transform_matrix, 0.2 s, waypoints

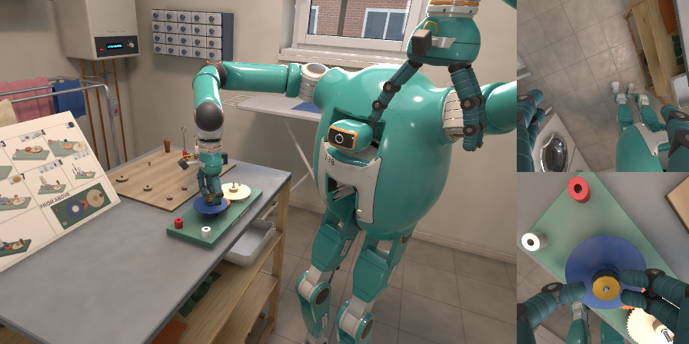R 458 -193 76, -1 2 -100, -25 -97 -1, 33, tips 0 -25 129, 12 25 131, -12 25 131. L 395 279 405, 0 0 -100, 0 -100 0, 126, tips 0 75 145, 12 -74 147, -12 -74 147. Base. Camera 899 482 540, -61 -67 -42, -76 65 5
right matrix: 0.968 -0.252 -0.006 0.458 -0.252 -0.968 0.017 -0.193 -0.011 -0.015 -1.000 0.076; gripper: 0.033; thumb: 0.000 -0.025 0.129; index: 0.012 0.025 0.131; middle: -0.012 0.025 0.131
left matrix: 1.000 0.000 0.002 0.395 0.000 -1.000 -0.003 0.279 0.002 0.003 -1.000 0.405; gripper: 0.126; thumb: 0.000 0.075 0.145; index: 0.012 -0.074 0.147; middle: -0.012 -0.074 0.147
base: 0.000 0.000 0.000

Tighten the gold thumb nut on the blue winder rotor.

right matrix: 0.998 -0.063 -0.005 0.457 -0.063 -0.998 0.023 -0.193 -0.007 -0.023 -1.000 0.076; index: 0.012 0.024 0.130
